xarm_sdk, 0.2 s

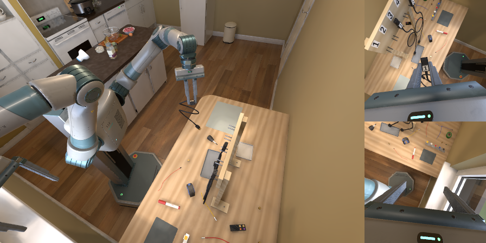R 178 -478 570, 21 -1 -98, -5 -100 0, 128. L 580 60 492, 10 -34 -94, -96 -28 0, 23. Base. Camera 656 -529 1072, -14 61 -78, 99 14 -7
right.set_servo_cartesian([178.0, -477.6, 570.1, -179.9, -11.9, -3.1])
right.set_gripper_position(850)
left.set_servo_cartesian([580.2, 59.5, 492.2, -179.9, -20.5, -73.7])
left.set_gripper_position(151)
base.move(0.0, 0.0, 0.0)

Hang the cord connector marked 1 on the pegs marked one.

right.set_servo_cartesian([178.1, -477.6, 570.2, -179.8, -11.9, -3.1])
left.set_servo_cartesian([616.9, 51.2, 509.1, -179.4, -32.4, -60.4])
left.set_gripper_position(3)
base.move(0.1, 0.1, 0.0)
